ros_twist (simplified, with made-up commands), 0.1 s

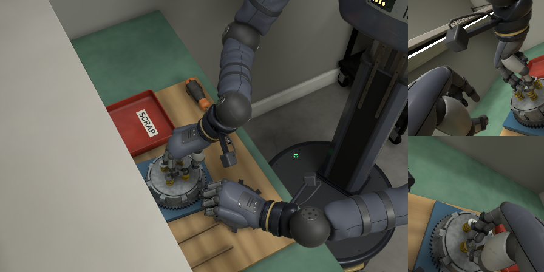R 557 -208 113, -1 0 -100, 68 -73 -1, 12, tips 12 34 123, 23 60 124, 6 63 126, -9 41 58, -22 40 52. L 612 -90 181, 15 -60 -79, -19 76 -62, 13, tips 15 -27 124, 15 -66 125, 7 -43 74, -10 -40 66, -21 -39 60. Base. Camera 999 203 1117, -44 -36 -82, -63 78 0

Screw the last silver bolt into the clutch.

right_twist: {linear: {x: -0.001, y: 0.004, z: -0.006}, angular: {x: -0.01, y: -0.01, z: 2.21}}
right_gripper: {position: 0.015}
right_thumb: {thumb_x: 0.000, thumb_y: 0.000, thumb_z: 0.000}
right_index: {index_x: 0.000, index_y: 0.000, index_z: 0.000}
right_middle: {middle_x: 0.000, middle_y: 0.000, middle_z: 0.000}
right_ring: {ring_x: -0.002, ring_y: -0.008, ring_z: 0.009}
right_little: {little_x: 0.003, little_y: -0.007, little_z: 0.013}
left_twist: {linear: {x: 0.000, y: 0.000, z: 0.000}, angular: {x: 0.00, y: 0.00, z: 0.00}}
left_gripper: {position: 0.013}
left_thumb: {thumb_x: 0.000, thumb_y: 0.000, thumb_z: 0.000}
left_index: {index_x: 0.000, index_y: 0.000, index_z: 0.000}
left_middle: {middle_x: 0.000, middle_y: 0.000, middle_z: 0.000}
left_ring: {ring_x: 0.000, ring_y: 0.000, ring_z: 0.000}
left_little: {little_x: 0.000, little_y: 0.000, little_z: 0.000}
cmd_vel: {linear: {x: 0.000, y: 0.000}, angular: {z: 0.00}}
